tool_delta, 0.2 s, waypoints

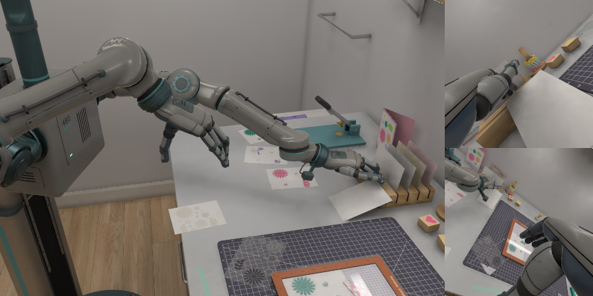R -62 438 690, 0 100 0, 100 0 1, 93, tips 15 -10 122, 21 103 119, 4 105 123, -13 105 119, -28 101 98. L 356 694 918, 47 88 -2, -88 47 7, 0, tips 56 -104 74, 21 -104 119, 4 -105 123, -12 -106 119, -32 -100 99. Camera 1508, -1 52 85, 100 2 0

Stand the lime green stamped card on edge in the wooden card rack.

R500500499500500499500 L500502505499500500500i500500500m500499500r500500500l500501500
